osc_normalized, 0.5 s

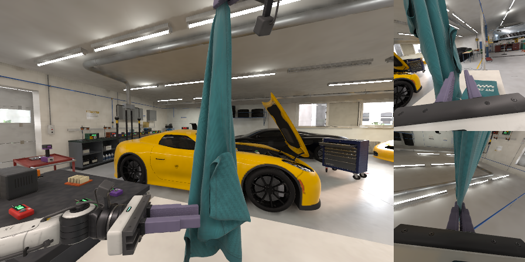R 520 123 909, 68 61 42, -67 74 0, 4. L 434 161 359, 47 -88 0, -88 -47 0, 28. Base. Head 23 3. Camera 154 36 580, 92 39 -5, 39 -92 0

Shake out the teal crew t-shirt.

[0.000, 0.000, 0.000, 0.000, 0.000, 0.000, 0.98, 0.097, -0.178, -0.004, 0.000, 0.000, 0.000, 0.56, 0.000, 0.000, 0.000, 0.000, 0.000]
